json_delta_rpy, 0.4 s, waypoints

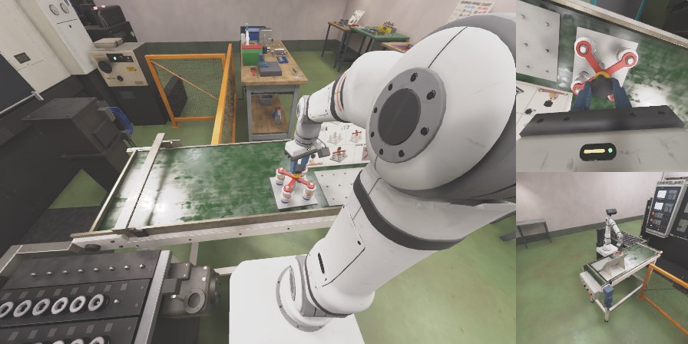R 412 -43 144, 0 0 -100, -37 93 0, 35. Base. Head -6 48. Camera 1 142 597, 67 -7 -74, -10 -100 0

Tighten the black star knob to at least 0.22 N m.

{"arm": {"position": {"x": 0.0, "y": 0.1, "z": -0.2}, "rotation": {"roll": 0.0, "pitch": 0.0, "yaw": -3.6}, "grip": 0.44}}
